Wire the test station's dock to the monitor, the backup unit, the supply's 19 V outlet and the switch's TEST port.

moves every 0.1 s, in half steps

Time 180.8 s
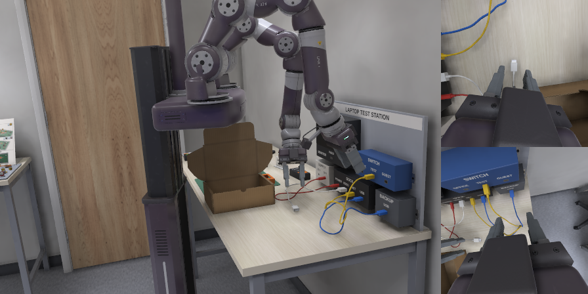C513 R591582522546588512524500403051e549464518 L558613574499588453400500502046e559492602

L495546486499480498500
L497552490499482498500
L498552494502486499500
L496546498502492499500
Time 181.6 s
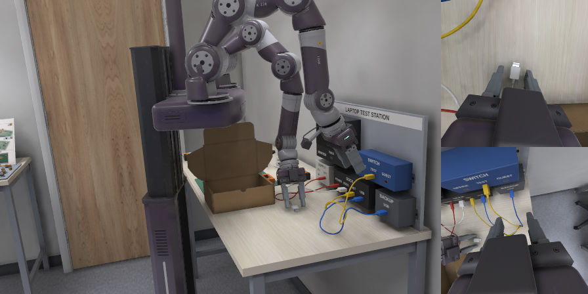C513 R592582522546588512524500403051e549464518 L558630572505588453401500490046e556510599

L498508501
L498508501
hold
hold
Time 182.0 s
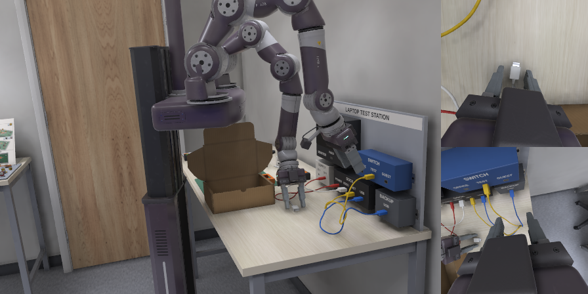C513 R591582522546588512524500403051e550464518 L558631572505588453401501490045e555511599

hold
L498506501500500500460
L498506501500500500460
L500506500500500500463
hold
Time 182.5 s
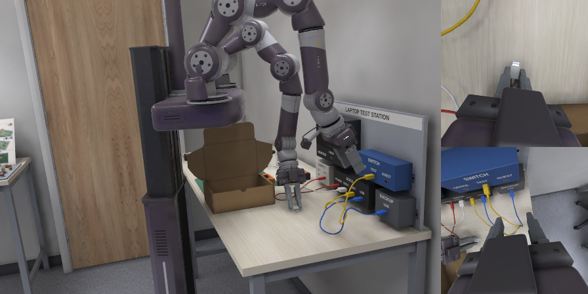C513 R591582522546588512524500403051e550464518 L557631572505588453401500490020e555511599

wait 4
L500504497
L500502497
L502490499500496500500
L502472499500492500500
L498452501500486500500
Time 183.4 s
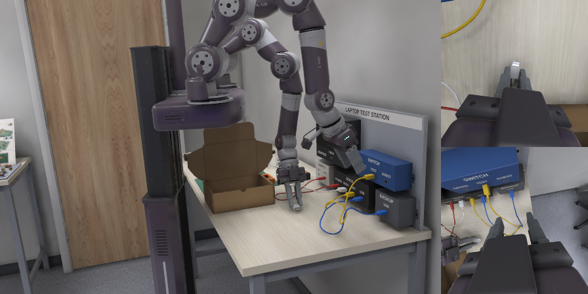C513 R592582522546588512524500403051e549464518 L558629572506588454401500487020e555508599

L500436503500480500500
L506424508500472500500
L514418515500462500500
L522424523500454500500
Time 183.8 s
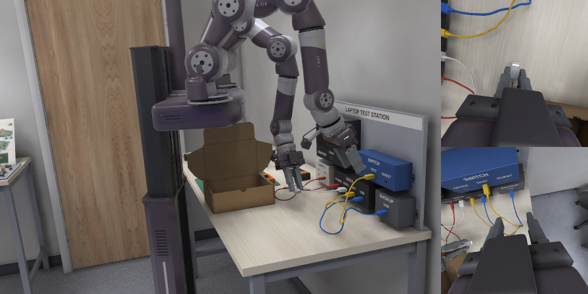C513 R591582522546588512524500403051e549464518 L560613574516588456406500467020e552493599

L527440530500448500500
L531456534500448500500
L533466538500448500500
L535472539500448500500
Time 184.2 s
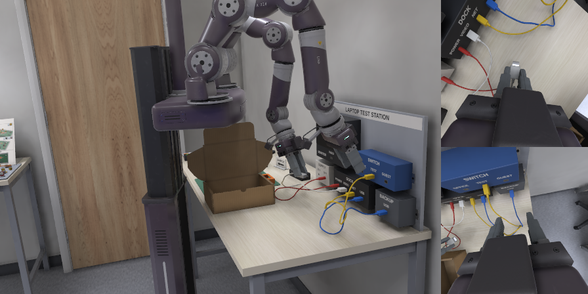C513 R591582522546588512524500403051e549464518 L566603580530588464425499434020e550483601

L535474539500446500500
L533474540502446499500
L533474540502446499500
L533472540500446500500
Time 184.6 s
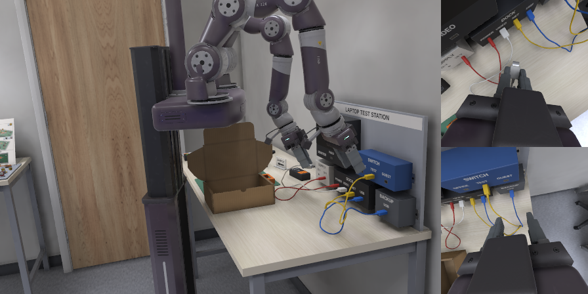C513 R591582522546588512524500403051e549464518 L572598588540588476451499413020e548477602

L531472542500448500500
L530474540502448499500
L528476537502452499500
L524478535500456500500
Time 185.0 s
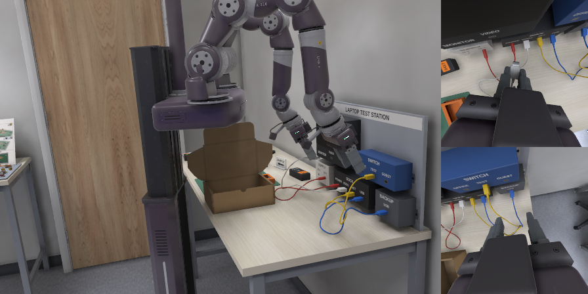C513 R591582522546588512524500403051e549464518 L580592597547588494490498400020e548472603

L523478530500460500500
L518482527502466499500
L514484522502470499500
L512486519500476500500
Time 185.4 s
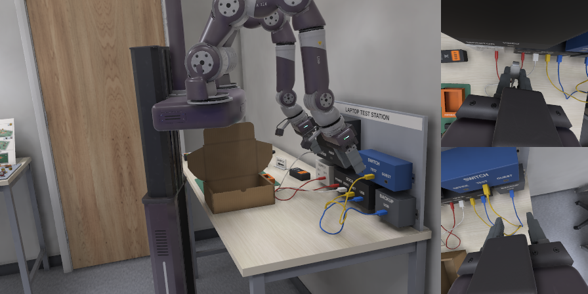C513 R591582522546588512524500403051e549464518 L584589602547588505514498401020e548469603

L508490514500482500500
L504494509500488500500
L501496504
hold
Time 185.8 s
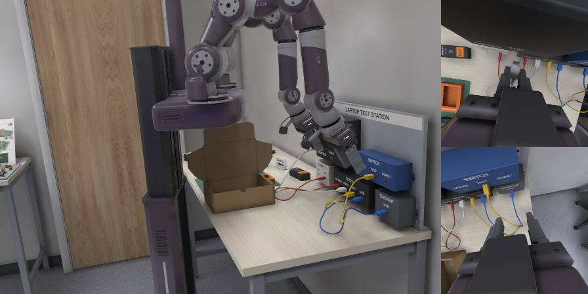C513 R591582522546588512524500403051e549464518 L586587605546588510526498403020e549467603

hold
hold
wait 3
L502510503502500499500
L507524502
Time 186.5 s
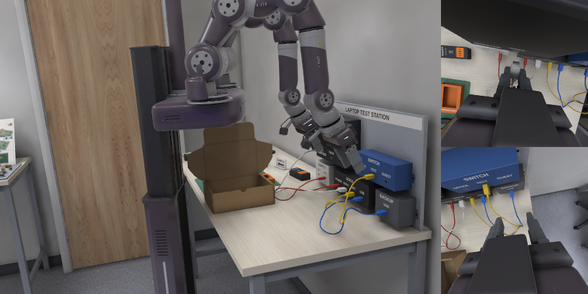C513 R591582522546588512524500403051e549464518 L586589605546588511525498403020e550468603

L510532503
L511534504
L514530505
L515522504500500497500
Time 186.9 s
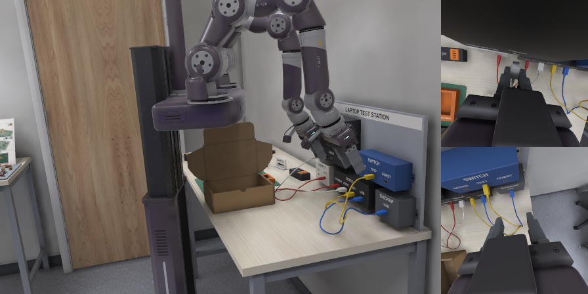C513 R592582522546588512524500403051e549464518 L589595606546588511526499403020e553476603

L515512504
L514506505
L511502504
L511500504
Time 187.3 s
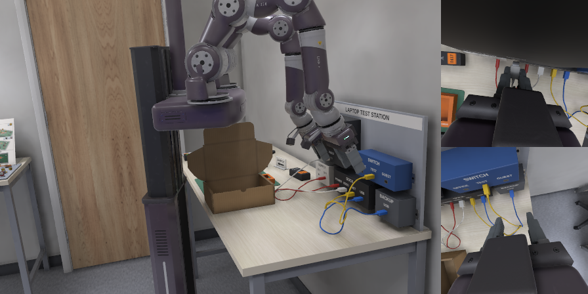C513 R591582522546588512524500403051e549464518 L592597606547588511525499403020e555478603

L508498504
L508498504
L512498503
L519498506
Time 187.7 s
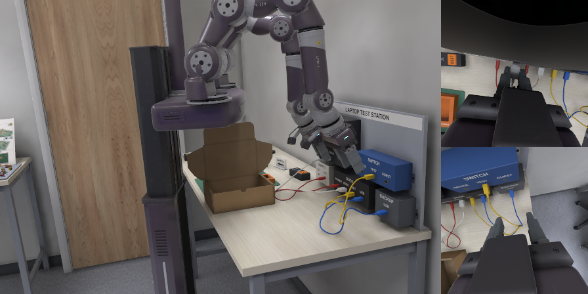C513 R591582522546588512524500403051e549464518 L593597607546588511525499403020e556478604

hold
hold
hold
L512498503
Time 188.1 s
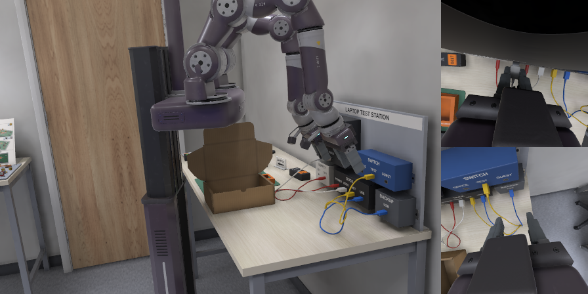C513 R591582522546588512524500403051e549464518 L593597607545589511525499403020e556478605

L506498501
L497498500
L492498499
L491498502
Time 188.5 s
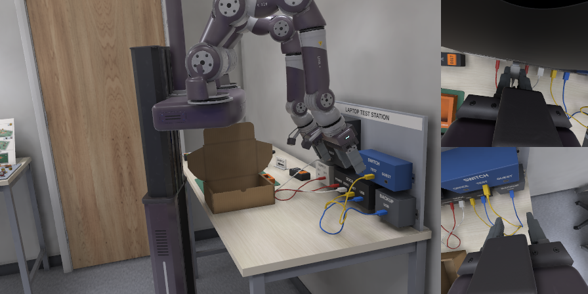C513 R592582522546588512524500403051e550464518 L593598607547588511525499403020e555478604

L491498504
L498498504498500501500
L505500504
L508500504
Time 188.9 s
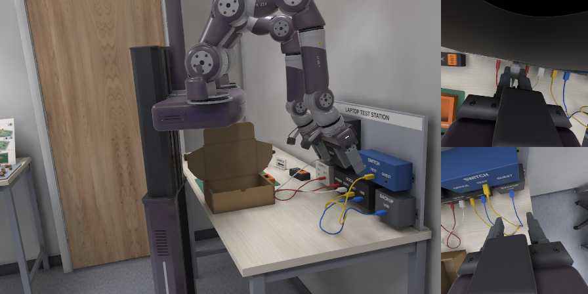C513 R591582522546588512524500403051e549464518 L593597607546588511525498403020e556478605

L508498504
L512498503
L515498504
L514498505
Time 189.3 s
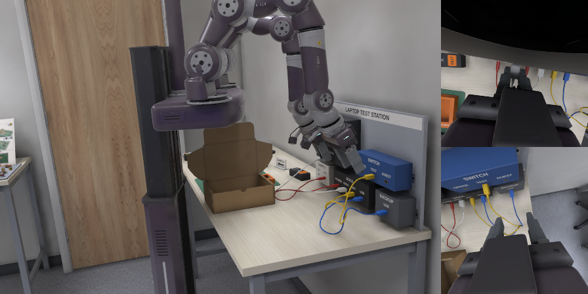C513 R591582522546588512524500403051e549464518 L594598608545589510525498403020e556478605

hold
hold
L514500505503500490500
L518500507504500485500
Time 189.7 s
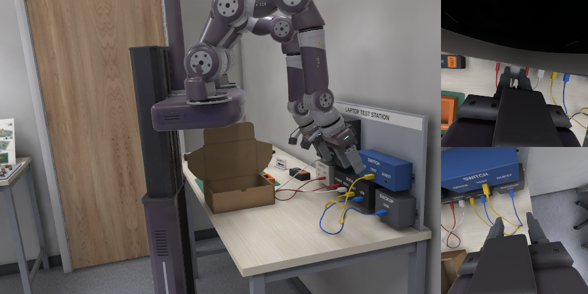C513 R591582522546588512524500403051e549464518 L595598608548587511525498403020e556479605

L516498505502500493500
L514496505499498506500
L516496505497500510500
L518496507498500507500
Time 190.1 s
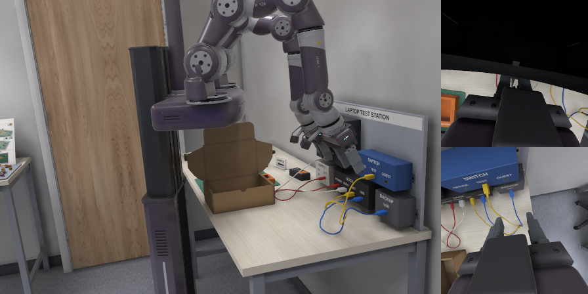C513 R591582522546588512524500403051e550464518 L595597608543590510525499403020e558478606

L519498506500500497500
L520500507504500485500
hold
hold
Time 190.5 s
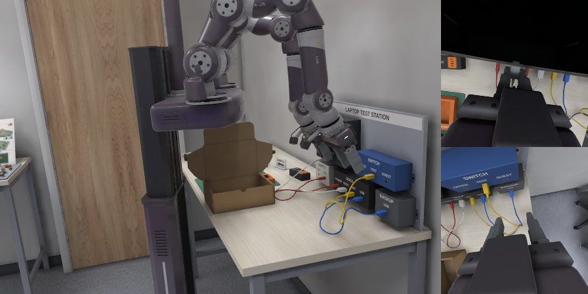C513 R591582522546588512524500403051e549464518 L595598608546588511525499403020e557479606

hold
L522496506
hold
L516496505
L508496504501500494500
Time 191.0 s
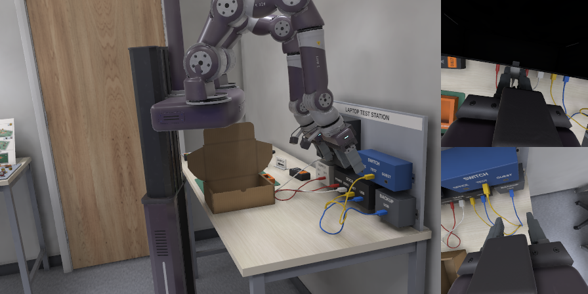C513 R591582522546588512524500403051e549464518 L595598608545588510525499403020e557479606

L502496503
L496496501500500497500
hold
L496496501
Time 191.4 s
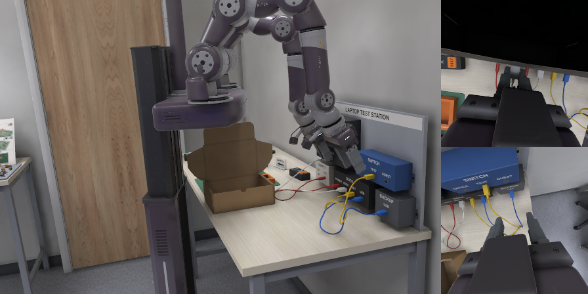C513 R592582522546588512524500403051e550464518 L595598608546588510525498403020e557478605

hold
hold
R487502520500490500500
R474506542500478500497 L498496501500500500513
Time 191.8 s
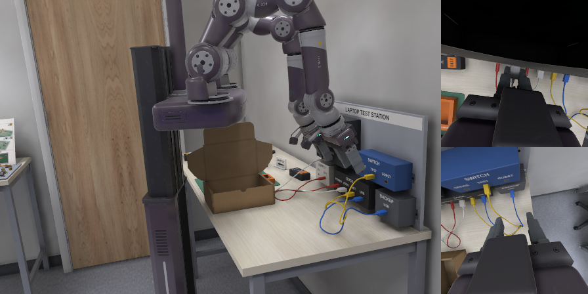C513 R591583524545588513527500404051e549464519 L595598608547588511525498403020e556478605

R463508561500470500500
R455510574500462500500 L496494501
R448514587500456500500 L490482500
R442516596503450500500 L482464499
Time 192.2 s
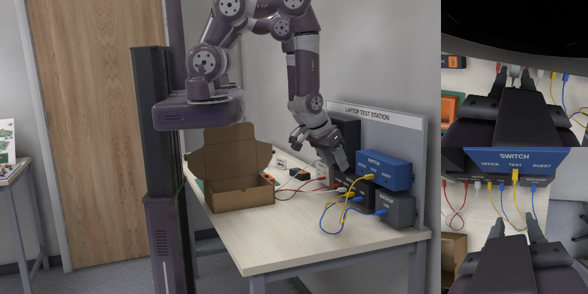C513 R582585539540589523551499414048e550465525 L594596608546588510525498403033e556477605

R439516601503448500500 L472448506500504500500
R434518602502446499497 L465442516500510500500
R434518602500446500500 L457442540500518500500
R434516602501446502500 L454448562501526502503
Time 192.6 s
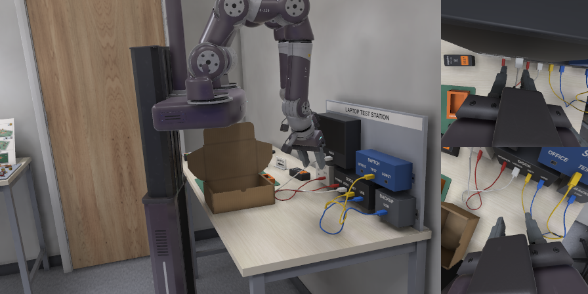C513 R569589560528588537580499440045e550469538 L588584611547588507518498402033e549465610

R434516602503446500500 L453462578501534502500
R435516599503446500497 L455474587500538500503
R437518595500448500500 L457478590498540501500
R440516590500450500500 L459480589500538500500
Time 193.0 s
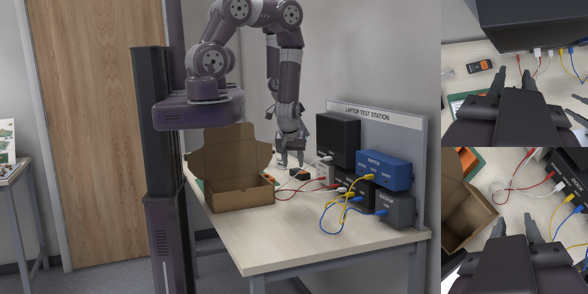C513 R555593581512589545597500475042e548473554 L579577629547588494491499400037e542458631

R444514582503454500500 L458480584500536500500
R450512570503460500500 L462482579500534500500
R459508559503466500500 L466484571501532502500
R465508549501472502500 L470486563503528500503
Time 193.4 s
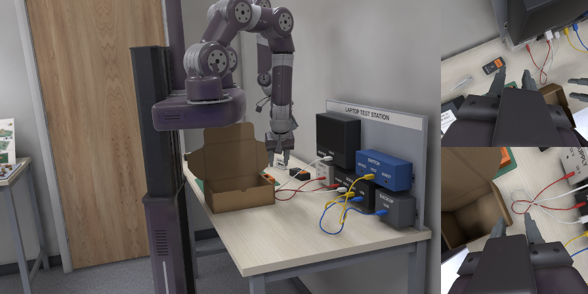C513 R546596595500589546600500501042e543476567 L571574645545588484468499405037e537454651

R473506538500478500500 L475486554502522499500
R480504527502484499500 L478488544500518500500
R488500514 L482492536501516502500
R495498504501496502500 L486494525501512502500
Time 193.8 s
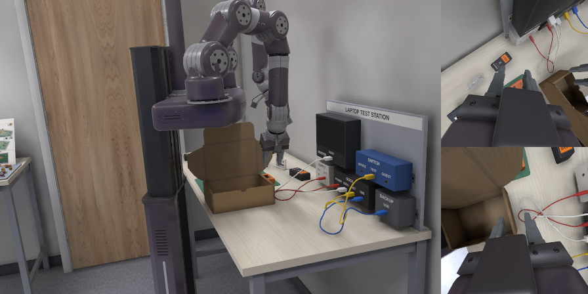C513 R540597603493588546599500516042e541478572 L566572657541588477452500412040e534452662

R499498498 L492496513500506500500
R499500498500500500500
hold
hold
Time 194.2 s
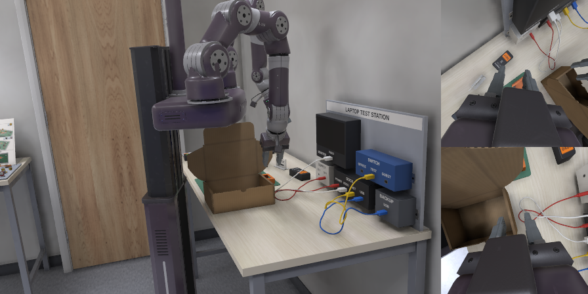C513 R540598603492588546599500517042e541478572 L565572659540588476449499414040e533452664

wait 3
R499498496 L499496496
L498496494
R499498496
hold
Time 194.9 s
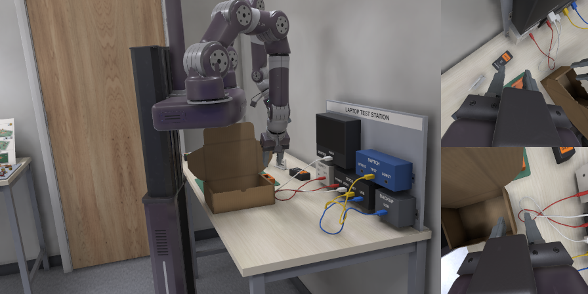C513 R541597603492588546599500517042e542477572 L565571659540588476449500414040e533452664

hold
R492512509499498498497
R486524521496494498500
R479536528494492499500
